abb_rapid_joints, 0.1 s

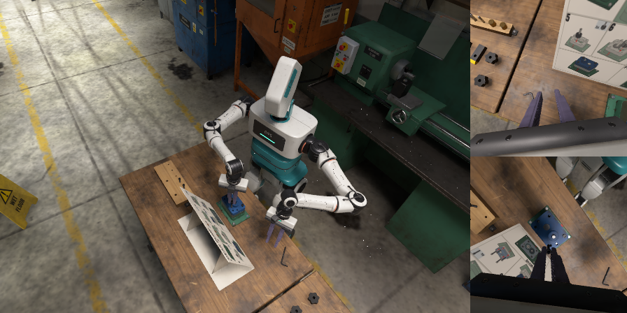R joints 96 -5 -80 64 -88 101 -140, 477 73 1039, 0 0 -100, -50 87 0, 12. L joints 82 68 -73 115 -106 89 58, 488 341 999, 33 8 -94, 22 -98 0, 32. Torso joints 380. Base. Camera 1111 630 2310, -50 -44 -75, -69 72 4
T_ROB_R: MoveAbsJ [96.2,-4.9,-80.5,64.0,-88.5,100.9,-140.5], vmax, fine, tool0;
T_ROB_R: g_MoveTo 11.8;
T_ROB_L: MoveAbsJ [82.2,67.8,-73.4,114.6,-105.9,89.5,57.8], vmax, fine, tool0;
T_ROB_L: g_MoveTo 31.9;
Set_torso [380.1];
Set_base [0.0,0.0,0.0];

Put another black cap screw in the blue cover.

T_ROB_R: MoveAbsJ [95.4,-6.7,-81.2,62.2,-89.2,99.9,-145.1], vmax, fine, tool0;
T_ROB_R: g_MoveTo 0.3;
T_ROB_L: MoveAbsJ [82.2,67.9,-73.4,114.6,-105.8,89.4,57.8], vmax, fine, tool0;
Set_base [-0.2,0.0,0.0];
